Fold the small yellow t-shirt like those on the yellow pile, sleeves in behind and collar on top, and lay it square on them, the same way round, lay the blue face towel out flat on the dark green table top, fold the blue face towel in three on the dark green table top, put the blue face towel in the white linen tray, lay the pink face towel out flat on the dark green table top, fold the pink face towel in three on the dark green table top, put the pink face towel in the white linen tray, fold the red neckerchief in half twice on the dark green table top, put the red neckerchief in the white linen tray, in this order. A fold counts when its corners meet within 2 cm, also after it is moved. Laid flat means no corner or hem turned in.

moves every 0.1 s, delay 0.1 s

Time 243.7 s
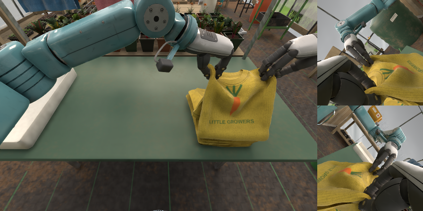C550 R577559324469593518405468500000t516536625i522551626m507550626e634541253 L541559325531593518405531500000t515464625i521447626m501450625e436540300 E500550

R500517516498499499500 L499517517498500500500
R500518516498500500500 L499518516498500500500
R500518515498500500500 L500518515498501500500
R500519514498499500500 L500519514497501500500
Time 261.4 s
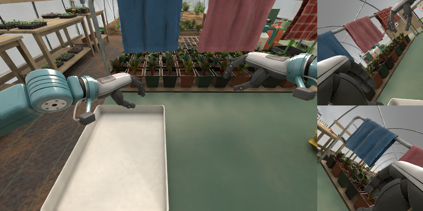C540 R561555344467584543458446573032t515523624i521570625m504570625e633544252 L484567336541585534446552434032t515477625i521430625m504429625e389560273 E500540

R487495514502510512500 L484489514499485492500
R489496512500508513500 L485492512498488489500
R492497511498506515500 L487494511497492485500
R493498511497505517500 L488494512497493484500
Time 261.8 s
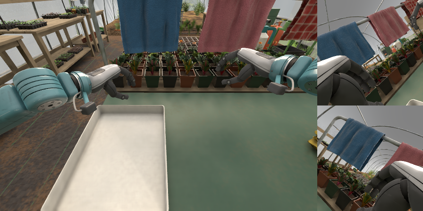C540 R556553350459577549478439576032t515523624i521570625m504570625e631547257 L478562342543580542468557424032t515477625i521430625m504429625e388562271 E500540

R493497511497505517500 L487494512497494484500
R492497511497505517500e494509509 L488494512496494483500
R492498510496505516500 L488495512496494483500
R493498511496505516500 L489495512496494483500
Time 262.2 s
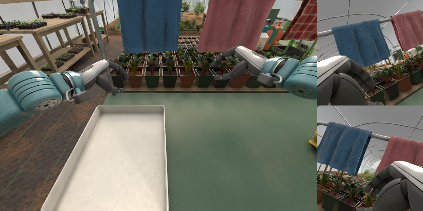C540 R552551355445567549499440580032t515523624i521570625m504570625e628551261 L473559347557570542490557419032t515477625i521430625m504429625e387566268 E500540

R494498510497505516500 L489495512497494484500
R496499506499503510500 L493497508498496490500
R498500502
hold
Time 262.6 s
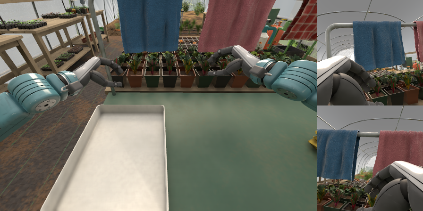C540 R549550358435557550515445582032t515523624i521570625m504570625e626556264 L469557352568559544508554416032t515477625i521430625m504429625e387570266 E500540

hold
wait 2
L501500500
hold
hold
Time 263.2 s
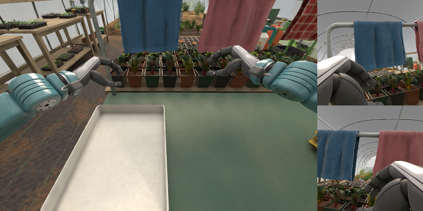C540 R549550358435557550516445582032t515523624i521570625m504570625e626557264 L469557352568559544508553416032t515477625i521430625m504429625e387570266 E500540

hold
R497499505498502507500 L495497505499497493500
R493499510496504514500 L490495511497495487500
R491500512496505517500 L488496514497494484500e505510499
R492499512497505517500 L489496515497493483500
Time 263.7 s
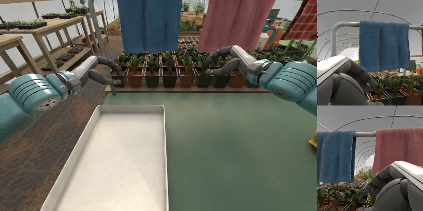C540 R547549360431552551523449583032t515523624i521570625m504570625e623559266 L467555354571553546516551415032t515477625i521430625m504429625e388573266 E500540

R492499511497505516500 L489495515496493483500
R492499512496505516500 L489496515496494483500
R491499512496505516500 L490496515496494483500
R491500512497505516500 L490496516497494484500
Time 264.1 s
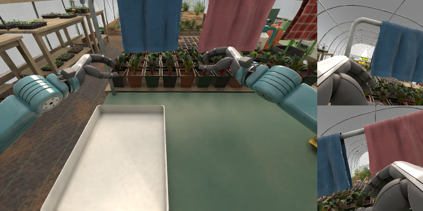C540 R543548365424536554540462583032t515523624i521570625m504570625e617568270 L463553361578537550536539415032t515477625i521430625m504429625e392578266 E500540

R492500511497505517500e480519509 L490497516497493484500
R492500512497505517500e478517509 L490497516496493483500
R491499512497505516500 L490497516496494483500
R491500511497505516500 L490497516497494484500
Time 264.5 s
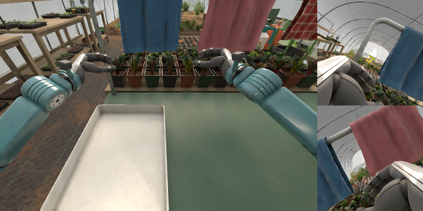C540 R540547371421520558554478581032t515523624i521570625m504570625e608576274 L458551368580520556552523418032t515477625i521430625m504429625e399584268 E500540

R491501511496505515500 L491498515497494485500
R492500511497504514500 L493498514497494486500
R494500508498503511500 L494498512497495489500
R496500505499503508500 L496499508498497492500
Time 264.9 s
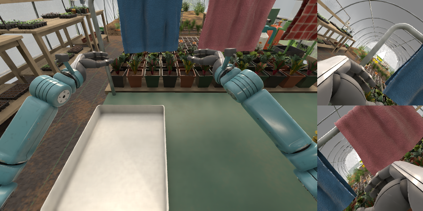C540 R536547376422505562562495578032t515523624i521570625m504570625e597583278 L454549375578505562562507422032t515477625i521430625m504429625e407589270 E500540

R498499503 L498498504499498496500
R499500501
hold
hold
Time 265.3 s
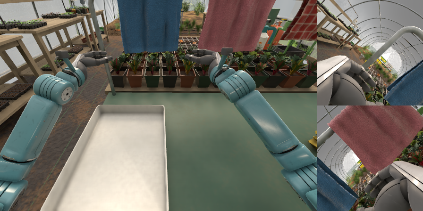C540 R535546377423500564564500577032t515523624i521570625m504570625e593585278 L453548377576500565565500424032t515477625i521430625m504429625e410590272 E500540

R497500504 L503500504
R494500509 L507500509
R491500513 L510501515e508495510
R489499516 L511501518
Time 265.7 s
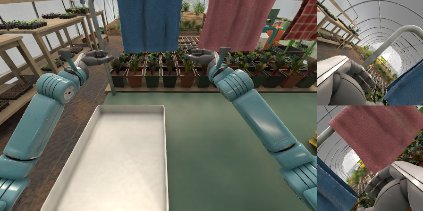C540 R534547379423500564564500577032t515523624i521570625m504570625e591585279 L455548379576500565565500424032t515477625i521430625m504429625e412590273 E500540

R489499518 L512501519
R489499518e488490511 L512500519
R490499519 L511501520500500499500
R492498520 L510501520
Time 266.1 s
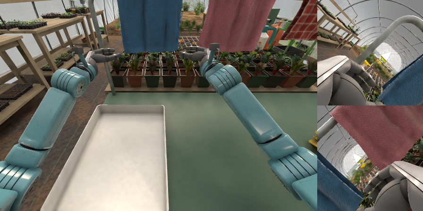C540 R529546386423500564564500577032t515523624i521570625m504570625e586582284 L460549387576500564564500424032t515477625i521430625m504429625e417587279 E500540

R492499520 L510501520500500500500
R492499520 L510500520
R490499518 L511500517
R488499514 L512500514
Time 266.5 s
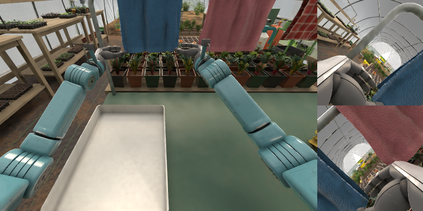C540 R526546395423500564564500577032t515523624i521570625m504570625e579577289 L464549396577500564564500423032t515477625i521430625m504429625e424582284 E500540

R489500508 L511500508
R491500504 L509500504
hold
L501500500
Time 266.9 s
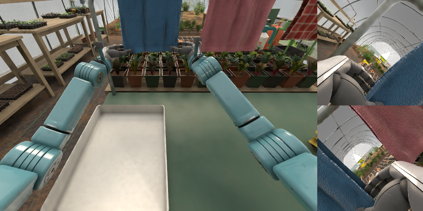C540 R521545399423500564564500577032t515523624i521570625m504570625e573574291 L469549400577500564564500423032t515477625i521430625m504429625e429580287 E500540

R500500500
hold
hold
hold
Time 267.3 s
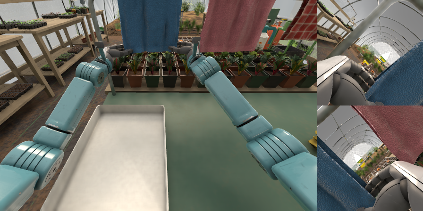C540 R521545400423500564564500577032t515523624i521570625m504570625e573574291 L469549400577500564564500423032t515477625i521430625m504429625e429580287 E500540

hold
hold
hold
hold
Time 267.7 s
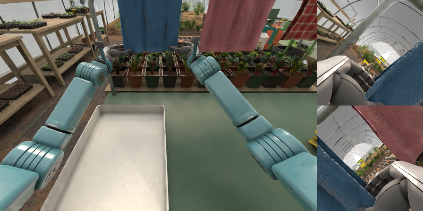C540 R521545400423500564564500577032t515523624i521570625m504570625e573574291 L469549400577500564564500423032t515477625i521430625m504429625e429580287 E500540

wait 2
Rt500506500i500495500m500496500 Lt500494500i500504500m500505500
hold
Ri500495500m500496500 Lt500494500m500505500
Rt500505500i500495500m500496500 Lt500495500i500504500m500505500
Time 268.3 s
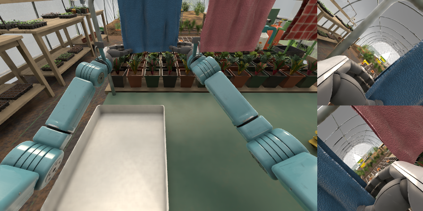C540 R521545400423500564564500577024t515528624i521566625m504567625e573574291 L469549400577500564564500423024t515472625i521433625m504434625e429580287 E500540

Rt500504500i500495500m500496500 Lt500496500m500505500
Rt500504500i500495500m500496500 Lt500495500i500504500m500505500
Rt500504500i500495500m500496500 Lt500495500i500504500m500505500
Rt500504500i500495500m500496500 Lt500495500i500504500m500505500
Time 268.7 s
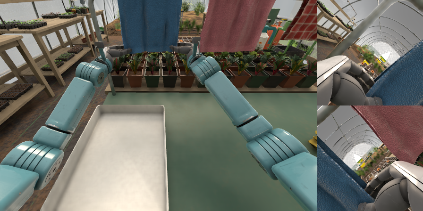C540 R521545400423500564564500577014t515533624i521561626m504562625e573574291 L469549400577500564564500423014t515467625i521437625m504439625e429580287 E500540

Rt500504500i500494500m500495500 Lt500495500i500504500m500505500
Rt500505500i500494500m500495500 Lt500495500i500504500m500505500
Rt500505500i500494500m500495500 Lt500495500i500504500m500505500
Rt500505500i500494499m500495500 Lt500495500i500504500m500505500
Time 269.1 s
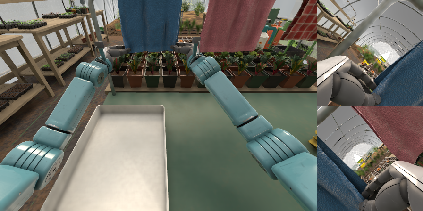C540 R521545400423500564564500577003t516537625i521554626m504557625e573574291 L469549400577500564564500423002t515461625i521442625m504445625e429580287 E500540

Rt500506499i500493498m500495500 Lt500493500i500505500m500506500
Rt500508499i500493498m500495500 Li500505500m500506499
Rt500503499i499497499m500495500 Lt500496499i500506500m500506499
Ri499497499m500494500 Lt500497498i500508499
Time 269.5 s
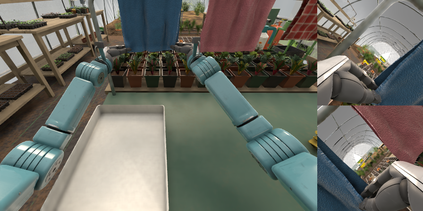C540 R521545400423500564564500577000t516538626i522553626m504552626e573574291 L469549400577500564564500423000t516460626i521444627m503448627e429580287 E500540

Rt501516495i498489496m500496498 Li500509498m501505498
Rt502528489i498481492m501493495 Lt501479494i499511496m501507497
Rt504537482i497475488m501490493 Lt502466488i498517492m501510494
Lt504456480i497522488m501513492
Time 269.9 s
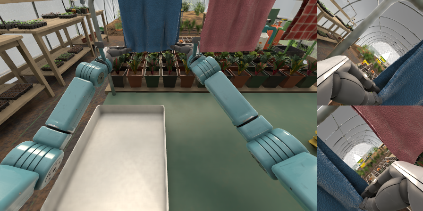C540 R521545400423500564564500577000t516539625i521552626m504549625e573574291 L469549400577500564564500423000t516462627i522448626m504451626e429580287 E500540

Li498523488
Lt506458481
Lm501514492
hold
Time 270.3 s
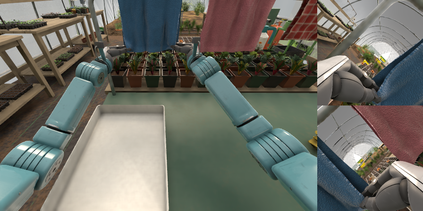C540 R521545400423500564564500577000t516540625i522552626m504548624e573574291 L469549400577500564564500423000t517459626i522446627m506450627e429580287 E500540

hold
hold
hold
hold
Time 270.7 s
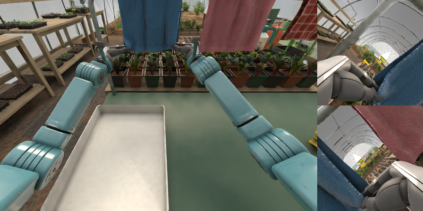C540 R521545400423500564564500577000t516540625i522552626m504548624e573574291 L469549400577500564564500423000t517459626i522445627m503454625e429580287 E500540

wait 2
R501496492496500501500 L500496492497500500500
R501492482493499501500 L500491482493500500500
R500486472491499500500e519496498 L500484471491500500500e486501496
R500481466490500500500e519493499 L500478465490500500500e484498497
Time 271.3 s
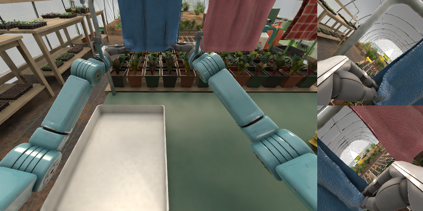C540 R521543394423504564564506577000t516541625i522552626m504548624e575574291 L469546395576504564564495424000t517459626i522445627m503454625e428581286 E500540

R500477464491500500500 L500475464491500501500e486494499
R501475466493499500500 L500472465493501501500
R501472468494499500500 L499470467494501500500
R501471468494500499500 L499469469495500500500
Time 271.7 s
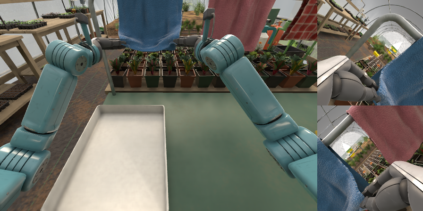C540 R521534380423511563564515576000t516541625i522552626m504548624e582572291 L469536379576512563564486425000t517459626i522445627m503454625e422579286 E500540

R501469469495500500500 L499468470495500500500
R501470470496500500500 L500467470495501500500
R501469471496499500500e502478506 L501467470496501500500
R501467472497499500500e501475507 L500466471497500500500
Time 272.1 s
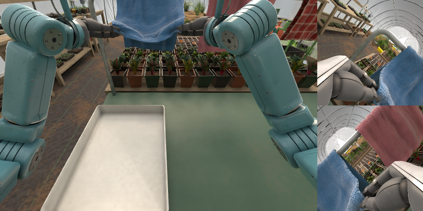C540 R522521366423516562564520574000t516541625i522552626m504548624e583565293 L468522366577516562564480426000t517459626i522446627m503454625e420573289 E500540

R501466473497500500500e498474507 L500465472497500500500
R500466473497500500500 L501465474
R501465474 L500464474498500500500e501467509
R501465474498500500500 L500464474497500500500
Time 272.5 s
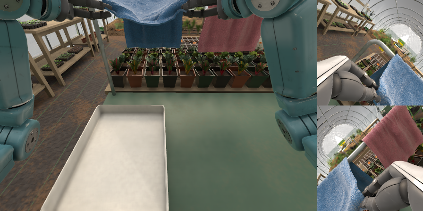C540 R522507354423518561564523574000t516541625i522552626m504548624e582554295 L469507354577518562564478427000t516459626i522446627m503454625e421562293 E500540

R501465475497500500500 L500464474
R501464475e495464501 L500464474498501500500e494459501
R502464474498500500500e505458497 L500465474498501501500e482452495
R502465473498500500500e514453492 L500465473498500501500e479450490
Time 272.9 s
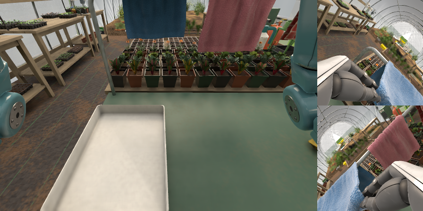C540 R523492343423520560564526573000t516541625i522552626m504548624e579541297 L469492343577520561564475427000t516459626i522446627m503454625e421546295 E500540

R503466473e518452487 L501465473499500500500e482452487
R504465473e519454483 L501465473e482454483
R504465473501500500500e517456479 L501466472501500500500e484457481
R504466473502499500500e517458477 L502466473502500500500e486459477
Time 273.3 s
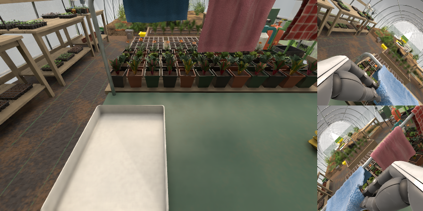C540 R524477332423521560564526572000t516541625i522552626m504548624e586521292 L469477331576522561565475428000t516459626i522446627m503454625e412525290 E500540

R505468474e515463475 L503468474e489461478
R505471477501500500500e511467476 L503471477e493467479
R504477482e508475480 L503477481501501500500e495474482
R503485487501500500500e504485487 L502485487e495482485
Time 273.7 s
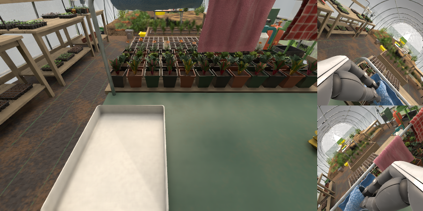C540 R526464321423520561564525573000t516541625i522552626m504548624e592504282 L470464321576520561565476427000t516459626i522446627m503454625e408508281 E500540

R501492494 L501493494
L500497499
hold
hold
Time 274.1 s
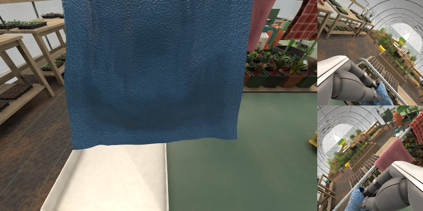C540 R526460319423520561564524573000t516541625i522552626m504548624e593500278 L470461318577520561564476427000t516459626i522446627m503454625e407503277 E500540

hold
hold
hold
hold
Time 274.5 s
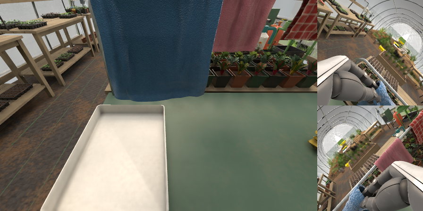C540 R526460319423519561564524573000t516541625i522552626m504548624e593500278 L471461318577520561564477427000t516459626i522446627m503454625e407503277 E500540

hold
hold
hold
hold
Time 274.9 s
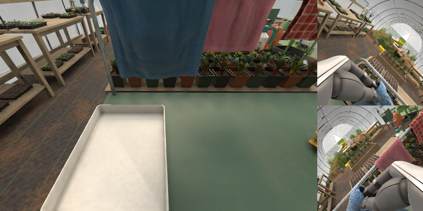C540 R526460319423519561564524573000t516541625i522552626m504548624e593500278 L471461318577520561564477427000t516459626i522446627m503454625e407503277 E500540

hold
hold
hold
hold
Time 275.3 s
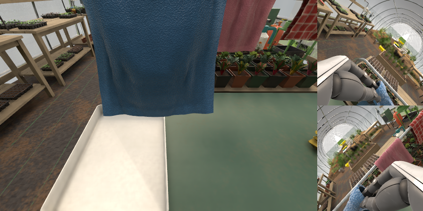C540 R526461319423519561564524573000t516541625i522552626m504548624e593500278 L471461318577520561564477427000t516459626i522446627m503454625e407503277 E500540

hold
hold
hold
hold
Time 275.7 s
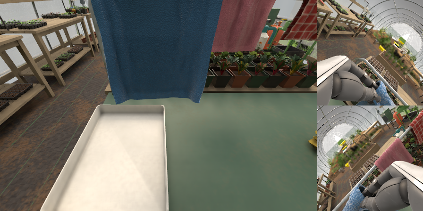C540 R526461319423519561564524573000t516541625i522552626m504548624e593500278 L471461318577520561564477427000t516459626i522446627m503454625e407503277 E500540

hold
hold
hold
hold
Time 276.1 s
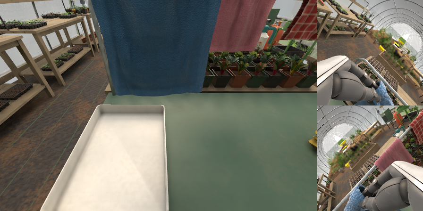C540 R526461319423519561564524573000t516541625i522552626m504548624e593500278 L471461318577520561564477427000t516459626i522446627m503454625e407503277 E500540

hold
hold
hold
hold
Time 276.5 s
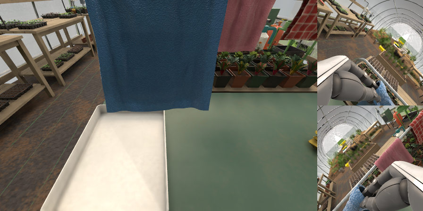C540 R526461319423519561564524573000t516541625i522552626m504548624e593500278 L471461318577520561564477427000t516459626i522446627m503454625e407503277 E500540

hold
hold
hold
hold
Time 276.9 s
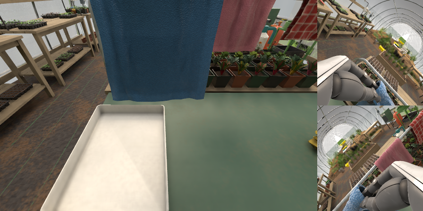C540 R526461319423519561564524573000t516541625i522552626m504548624e593500278 L471461318577520561564477427000t516459626i522446627m503454625e407503277 E500540

hold
hold
hold
hold
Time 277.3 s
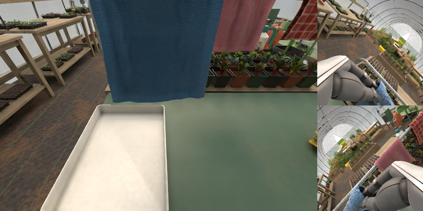C540 R526461319423519561564524573000t516541625i522552626m504548624e593500278 L471461318577520561564477427000t516459626i522446627m503454625e407503277 E500540

hold
hold
hold
hold
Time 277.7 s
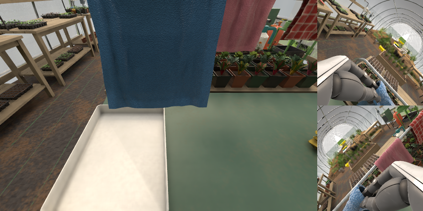C540 R526461319423519561564524573000t516541625i522552626m504548624e593500278 L471461318577520561564477427000t516459626i522446627m503454625e407503277 E500540

hold
hold
hold
hold
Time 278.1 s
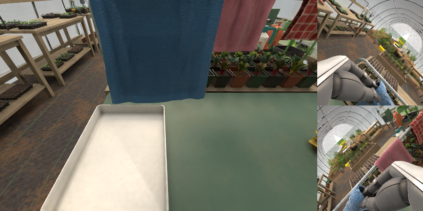C540 R526461319423519561564524573000t516541625i522552626m504548624e593500278 L471461318577520561564477427000t516459626i522446627m503454625e407503277 E500540

hold
hold
hold
hold
